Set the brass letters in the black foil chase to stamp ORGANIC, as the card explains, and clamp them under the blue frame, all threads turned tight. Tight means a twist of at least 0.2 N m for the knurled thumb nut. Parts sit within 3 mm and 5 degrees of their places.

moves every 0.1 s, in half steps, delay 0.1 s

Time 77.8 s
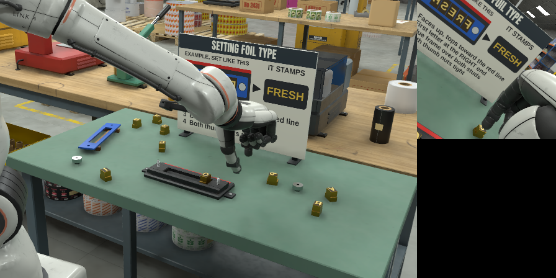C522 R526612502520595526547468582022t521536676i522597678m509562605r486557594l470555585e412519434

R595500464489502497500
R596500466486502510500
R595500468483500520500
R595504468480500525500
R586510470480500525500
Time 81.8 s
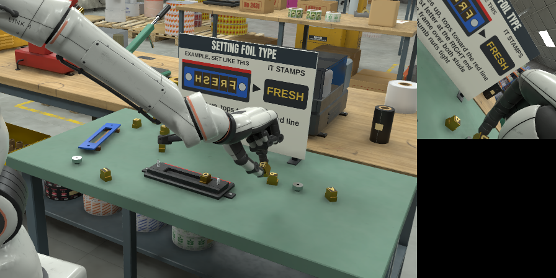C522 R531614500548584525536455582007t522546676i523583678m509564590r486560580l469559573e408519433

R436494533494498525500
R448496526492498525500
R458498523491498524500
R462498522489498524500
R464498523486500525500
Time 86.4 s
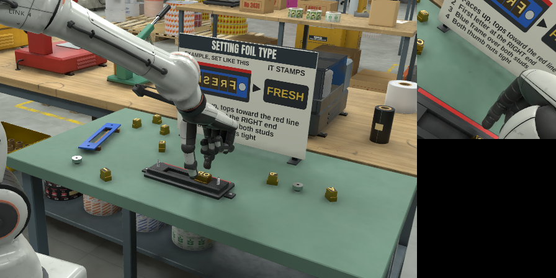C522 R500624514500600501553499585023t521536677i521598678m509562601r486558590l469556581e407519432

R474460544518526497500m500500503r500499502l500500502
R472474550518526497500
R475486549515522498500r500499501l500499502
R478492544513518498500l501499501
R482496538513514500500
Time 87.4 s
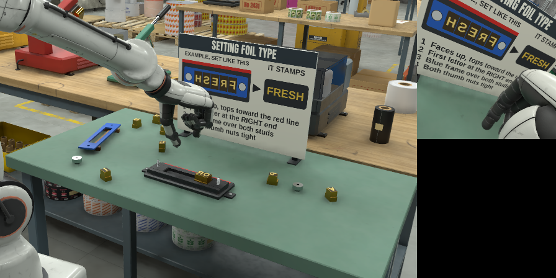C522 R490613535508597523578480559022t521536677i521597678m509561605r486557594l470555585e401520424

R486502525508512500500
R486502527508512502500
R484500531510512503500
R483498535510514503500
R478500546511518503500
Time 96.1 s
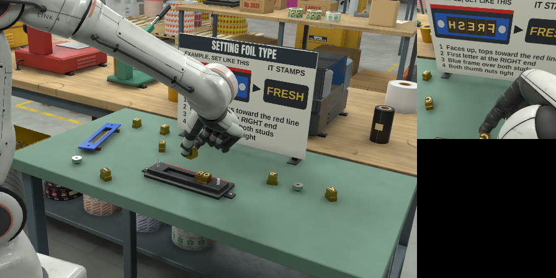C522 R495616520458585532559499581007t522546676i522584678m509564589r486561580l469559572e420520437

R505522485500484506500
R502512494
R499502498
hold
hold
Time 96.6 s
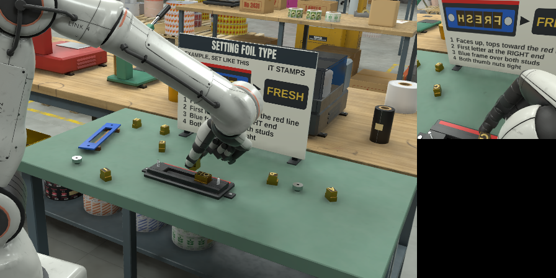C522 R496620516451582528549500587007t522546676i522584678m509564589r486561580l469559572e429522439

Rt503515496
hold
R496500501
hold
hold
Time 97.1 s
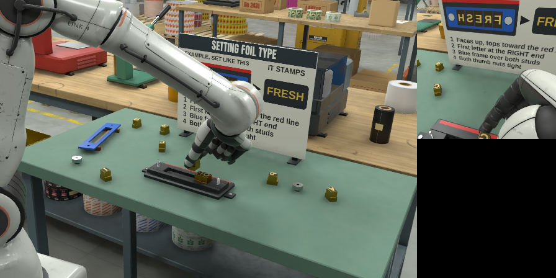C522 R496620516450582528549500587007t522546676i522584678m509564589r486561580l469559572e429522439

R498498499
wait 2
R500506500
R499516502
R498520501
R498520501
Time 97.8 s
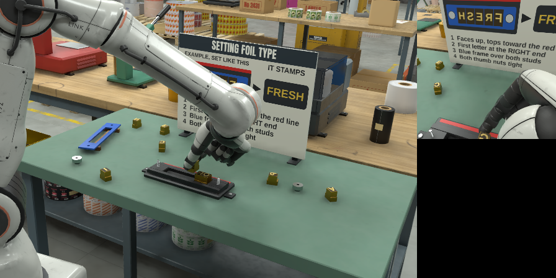C522 R496622516450582528549500587007t522546676i522584678m509564589r486561580l469559572e430522440

R498516499
R498512499
R500510500
R500510500
R501508498
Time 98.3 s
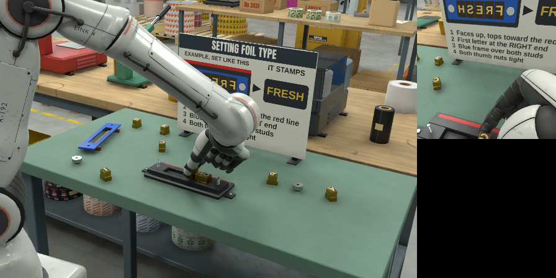C522 R496626516450582528549500587007t522546676i522584678m509564589r486561580l469559572e432523440

R503506497
R503504497
R501504498
hold
hold
R498502499t500509498i501492498
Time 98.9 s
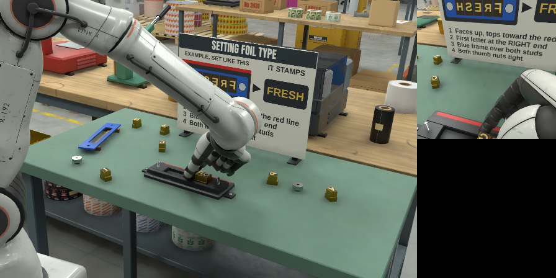C522 R496628516450582528549500587007t524546677i523584678m509564589r486561580l469559572e433523441

Rt500501500i500499500
Rt500499500i500501500
Rt500498500i500502500
Rt500498500i500502500
Rt500497500i500503500
Rt499492500i499510500m500500503r500499502l500499502
Rt497489500i498514500m500498509r500499505l501497508
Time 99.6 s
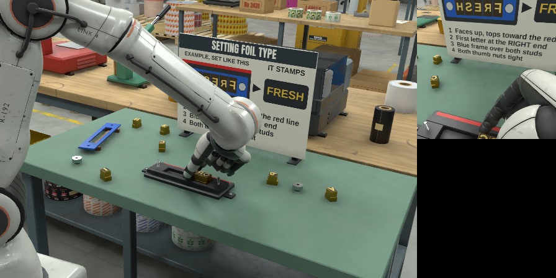C522 R496628516450582528549500587010t525544677i523586678m509564589r486561580l469559572e433523441

Rt496489500i498514500m500499506r500498505l500499506
Rt497497500i499505500m499499509r500497509l500499503
R498494499t499502500i500499500m499501505r500498507l500500502
R498478499500502500500t500504500i500496500m500500503r500499507l501500502
R499460498499506498500m500500503r500500503l501500502
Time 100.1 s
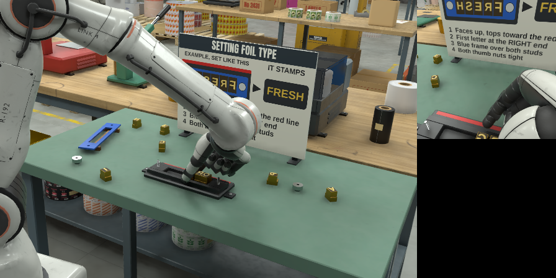C522 R496628516450582528549500587026t521534677i521600678m509563600r486557590l469557579e433523441

R503454497497516495500m500500503r500500502l501500502
R507458496496528493500m500500503l500500502
R514464496493534489500m500500503l500500502
R521470494491536489500l500500502
R527476494490536491500
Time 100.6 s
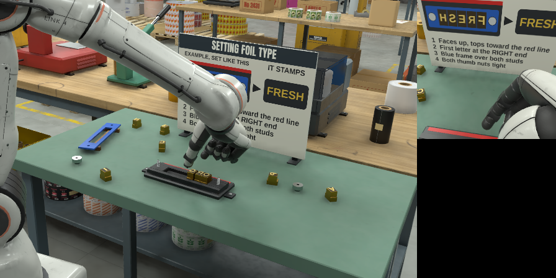C522 R498619516458585533562500578022t521536677i521597678m509562603r486557593l469557582e419520436

R531480495490534491500m500500501l501499501
R533486493490534491500l501499501
R535490494490536493500
R535492496490534493500
R533492495490532493500
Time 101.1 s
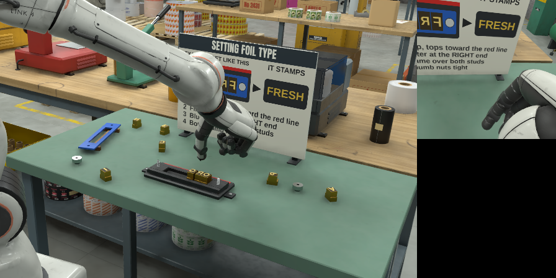C522 R508614514478591536586501551022t521536677i521597678m509562605r486557594l470556584e408519433

R531494495491532495500
R530496497491528495500
R530498499493526496500
R528498498492526498500
R528498498494526498500
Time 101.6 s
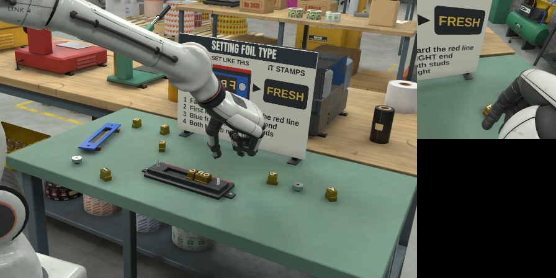C522 R518612513491594534597500524022t521536677i521597678m509562606r486557594l470556584e408519432

R530500497494528498500
R531502495494530498500
R535502494494534498500
R539500495496536499500
R542500494496536499500
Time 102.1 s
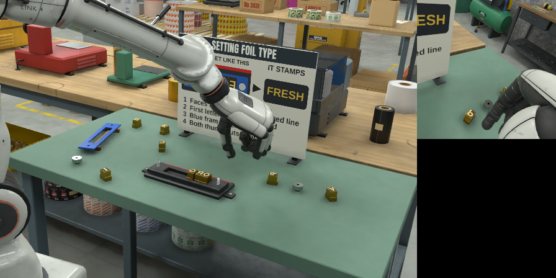C522 R527612511501595531600500497022t521536677i521597678m509562606r486557594l470556584e412519435

R542500494498538499500
R542502494501540498500
R542502494501538498500
R540502493501538498500
R540502493503538497500
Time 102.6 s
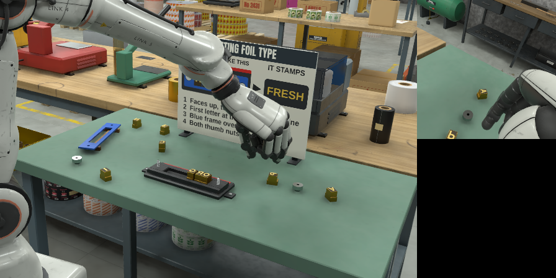C522 R539612510511595529593500462022t521536677i521597678m509562606r486557594l470556584e420520441

R540502493506538495500
R540502493506538495500
R539504495506536494500
R537506495504536493500
R537506495505536491500
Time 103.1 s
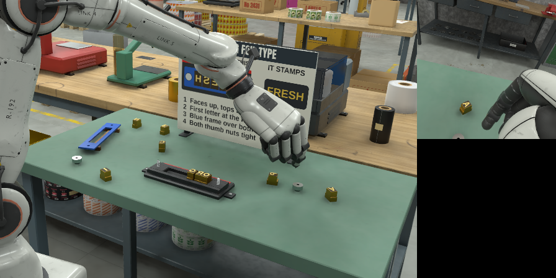C522 R550612508525593528574501433022t521536677i521597678m509562606r486557594l470556584e429523449

R537506495507536490500
R535510494507536490500
R533512495505536489500
R532516497503536489500
R530520499503534489500
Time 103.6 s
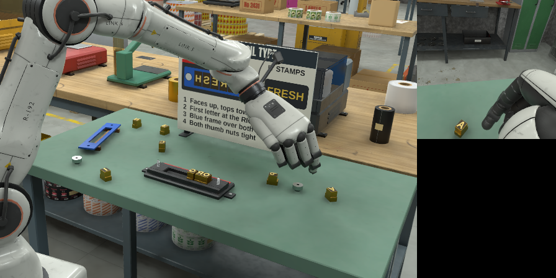C522 R561615506542588522546500411022t521536677i521597678m509562606r486557594l470556584e439529458

R526526497503532489500
R515526498503530490500
R506524500502524492500
R502512501499512496500
R498504499
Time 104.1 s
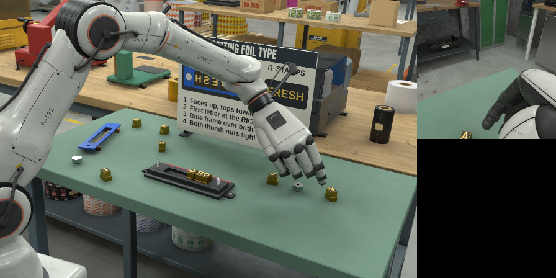C522 R568621506555583511519500402022t521536677i521597678m509562606r486557594l470556584e449537467

R498498499500500500500
R499498498
hold
hold
R497496497
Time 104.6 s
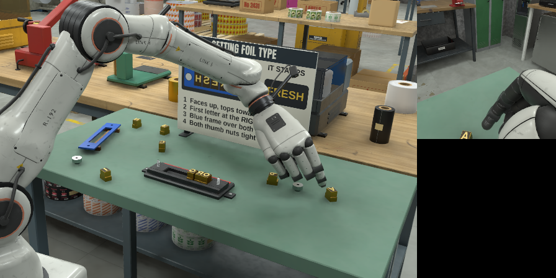C522 R569622505555583510517500402022t521536677i521597678m509562606r486557594l470556584e450538468

hold
R499496498
hold
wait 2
R509506497500498500500
R521514494500494500500
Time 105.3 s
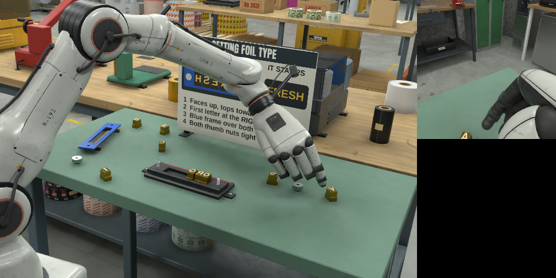C522 R568621505555583510517500402022t521536677i521597678m509562606r486557594l470556584e450537468

R530518490500490500500
R533518487501488498500
R528520492502492499500
R519522499502496501500t500503500i500497500
R514520502t500505500i500495500
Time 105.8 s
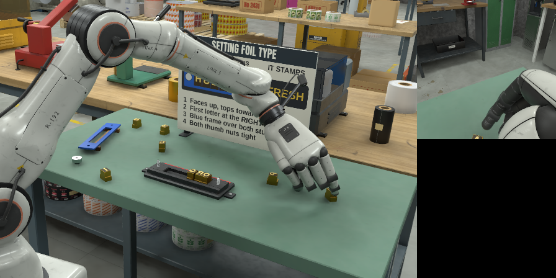C522 R576627504554583514525500403022t521536677i521597678m509562606r486557594l470556584e453539467

R510516501t500505500i500495500
Rt500505500i500495500
Rt500504500i500495500
Rt499504500i500495500
R498498499t500504500i501494500
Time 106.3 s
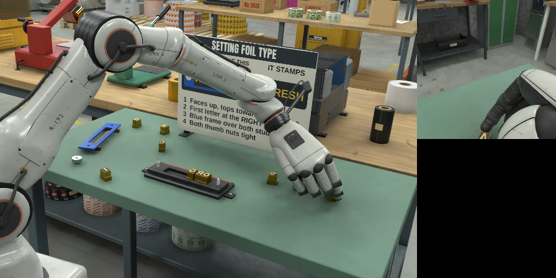C522 R579630504554583514525500403013t522543677i522591678m509562606r486557594l470556584e456542469

Rt500505500i501494500
Rt500501500i500499500
Rt500505498i500494498m500500499r500500499l500500499
Rt501511496i501489496m500499495r500500496l500500496
R499496498t501515495i502485495l501501496
R499482498500492500500m500500495r500500496l501501496
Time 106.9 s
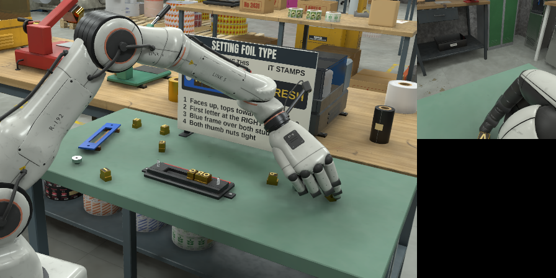C522 R579630504554583514525500403006t521546677i522586678m509562605r486557593l470556584e456542469

R497466497499484504500m500500495r500500496l501501497
R490454497498476508500t502514496r500500496l501501497
R486452498495470509500m500500496r500501496l500501497
R477452499495468509500m500500496r500501496l500501497
R468458501495466511500
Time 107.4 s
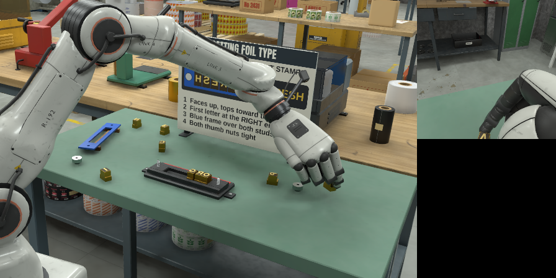C522 R577622505547586521542500409005t521547676i522585678m509562597r486557586l470557577e451536463

R461466503495464511500m500500496r499501496l500501497
R457472504493464510500m500500496l500501497
R455478505493464508500
R452482506493464508500m500501497r500502498
R450488506491464508500
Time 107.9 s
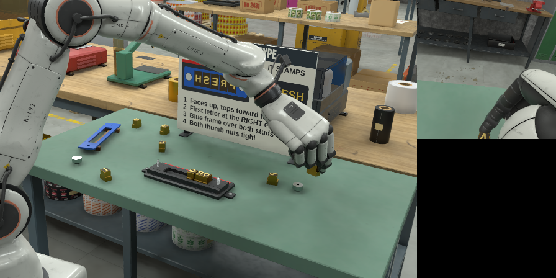C522 R567615506531591527567499425005t521547676i522585678m510562591r486558581l469559573e440528454

R450492506492464506500
R450494506494462505500
R448494505494464505500
R448496507494464505500
R448496507497462503500
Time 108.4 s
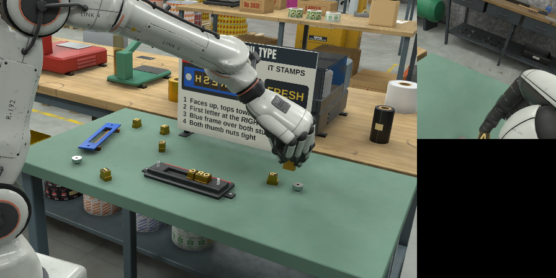C522 R552614508515595528590499456006t521547676i522585678m510563589r486560580l469559572e429523446

R448496505499462502500
R448496505499462502500
R448496507500462500500
R450496508502464501500
R452498506503466503500
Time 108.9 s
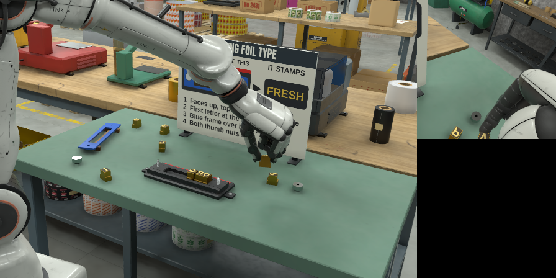C522 R537613511504596528600499491006t521547676i522585678m510563589r486560580l469559572e419520439

R455498505505468504500
R459500504506470502500
R461498505506470502500
R461498505508472502500
R461498505507472504500
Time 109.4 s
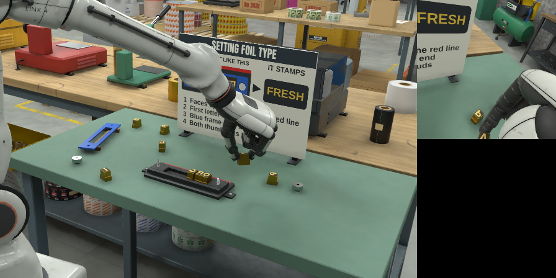C522 R525614512495595530598499518006t521547676i522585678m510563589r486560580l469559572e412519435

R461500505509470505500
R458500506509468505500
R454498507511466505500
R453498509512464508500
R453502509512464510500
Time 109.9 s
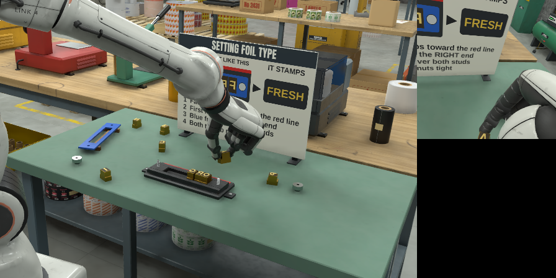C522 R512614514483593533588499548006t521547676i522585678m510563589r486560580l469559572e410519433

R453504509512464510500
R453504509511464512500
R453508509510464514500
R458512508509464513500
R462516507509466513500
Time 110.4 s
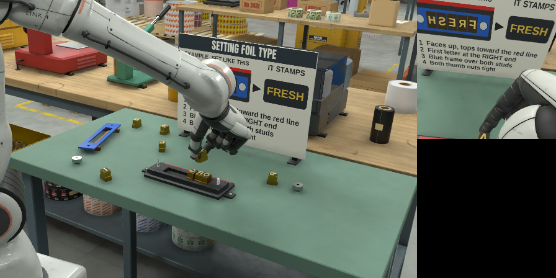C522 R499615517464588533567499575006t521547676i522585678m510563589r486560580l469559572e415520435

R473518506507474511500
R484518506504482507500
R493512502502490507500
R498504499501496504500
hold
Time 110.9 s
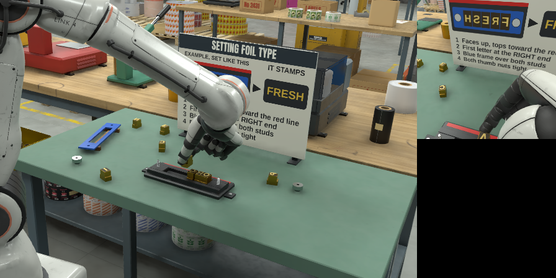C522 R492619518452583527549500587006t521547676i522585678m510563589r486560580l469559572e425521439

hold
hold
hold
R499500502
hold
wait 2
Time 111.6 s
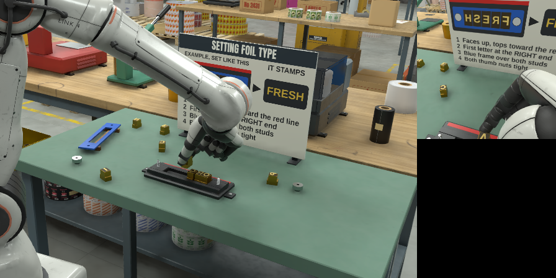C522 R492620518451583527549500587006t521547676i522585678m510563589r486560580l469559572e425521439

R499508498500502500500
R501518498500504500500
R501522498500504500500
R501520498500504500500
R499516498
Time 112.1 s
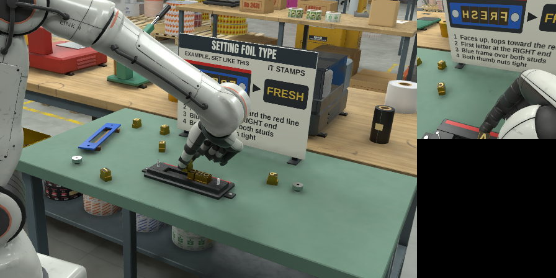C522 R492623518452583528551500586006t521547676i522585678m510563589r486560580l469559572e426521439

R498512499
R500510500501500498500
R500510500
R501508496
R503506497
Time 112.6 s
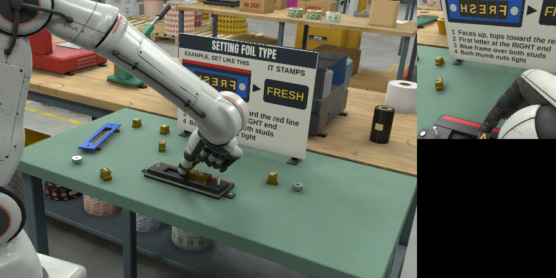C522 R492627518452583529551500586006t522547676i522585678m510563589r486560580l469559572e428522440

R502504499
R500504500
hold
hold
R500502500t500507498i501493498
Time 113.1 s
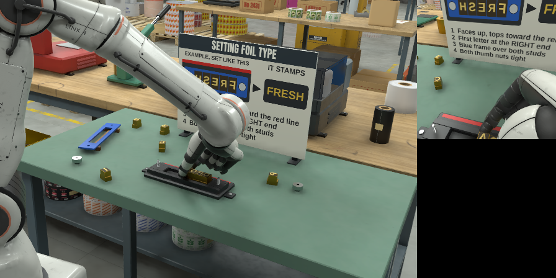C522 R493628518452583529551500586006t522547676i522585678m510563589r486560580l469559572e429522440

Rt499500500i500499500
Rt500499500i500501500
Rt500498500i500501500
R498500499t500498500i500502500
Rt499497500i499503500
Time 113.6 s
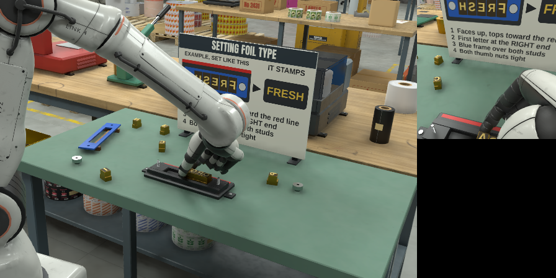C522 R493628518452583529551500586008t523545676i522587678m510563589r486560580l469559572e429522440

Rt499490500i499510499m500499506r500500504l500498504
Rt498488500i499512499r500498505
Rt498489501m499499511r500497511l501497505
R498496499t499498500i500502500r500498508l501499507
R498476499t500502500i500498501m499501506r500499506l501500505
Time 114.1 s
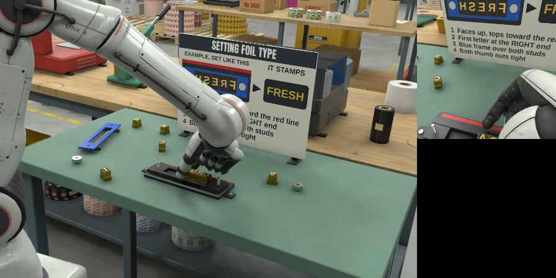C522 R493628518452583529551500586025t521534676i521599677m509562596r486558586l469557577e429522440

R494454505499500496500m500500503r500500503l500500504
R484438524496502484500t500502500m500500503r500500503l500500503
R468436549495504474500m500500503
R453448572497504470500m500500503l501500502
R445468586499502470500
